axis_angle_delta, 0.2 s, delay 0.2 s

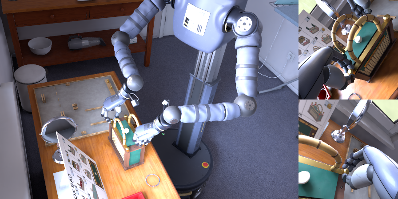R 554 -74 147, 0 1 -100, 84 -55 0, 10, tips 15 34 124, 24 59 125, 6 60 125, -10 40 60, -21 39 54. L 548 124 146, -1 1 -100, -69 72 1, 9, tips 16 -34 123, 25 -59 126, 6 -57 124, -10 -40 62, -21 -39 55. Base. Camera 1247 684 1202, -58 -46 -67, -68 73 9

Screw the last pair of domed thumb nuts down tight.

right position: -0.1 0.0 0.0; rotation: -0.04 0.02 -1.00 22.2; gripper: 0.0; thumb: 0.2 1.0 -0.2; index: -0.1 -0.5 -0.2; middle: 0.0 -0.4 -0.1; ring: 0.0 0.1 -0.3; little: 0.0 0.1 -0.2
left position: 0.1 0.1 0.2; rotation: -0.04 -0.02 -1.00 18.8; gripper: 0.0; thumb: -0.1 -0.8 -0.3; index: -0.2 0.7 -0.2; middle: 0.0 0.3 -0.1; ring: 0.0 0.0 -0.3; little: 0.0 -0.1 -0.3
base: 0.0 0.0 0.0
